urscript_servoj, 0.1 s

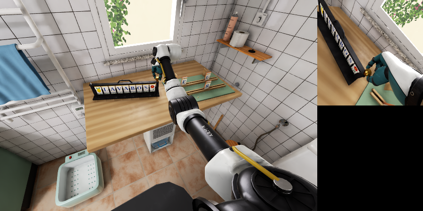R joints 65 15 53 19 -80 -17, 700 -350 127, 0 0 -100, 99 16 0, 8, tips 7 30 125, 23 61 126, 7 45 69, -10 41 62, -22 41 56. Torso joints 328. Base. Camera 91 -41 570, 62 -33 -72, -45 -89 2
servoj([1.1258, 0.2569, 0.9265, 0.3303, -1.3928, -0.3031])
rq_move(233)
set_thumb([0.007, 0.030, 0.125])
set_index([0.023, 0.061, 0.126])
set_middle([0.007, 0.045, 0.069])
set_ring([-0.010, 0.041, 0.062])
set_little([-0.022, 0.041, 0.056])
set_torso([0.328])
set_base([0.000, 0.000, 0.0000])

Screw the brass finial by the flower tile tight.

servoj([1.1243, 0.2563, 0.9287, 0.3289, -1.3939, -0.3019])
rq_move(255)
set_thumb([0.018, 0.040, 0.122])
set_index([0.018, 0.052, 0.122])
set_little([-0.021, 0.041, 0.055])
set_base([0.000, 0.000, 0.0001])
